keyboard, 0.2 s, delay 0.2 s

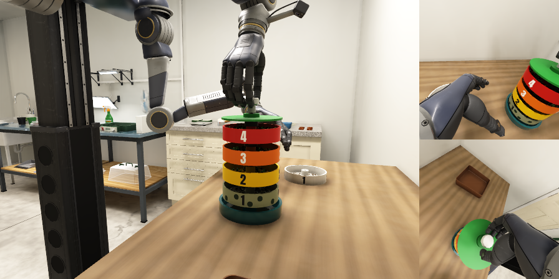R 96 2 572, 12 97 19, -50 22 -84, 38, tips 15 20 124, 21 73 125, 4 73 125, -12 74 122, -28 76 109. L 161 128 729, -27 71 -65, -92 0 38, 96, tips 15 12 123, 21 -106 124, 4 -106 125, -13 -107 122, -28 -104 102. Base. Camera 268, 0 16 99, 100 1 0

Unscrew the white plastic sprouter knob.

R> x10 thumb 0 2 0 index 0 -3 0 middle 0 -3 0 ring 0 -3 0 little 0 -2 0
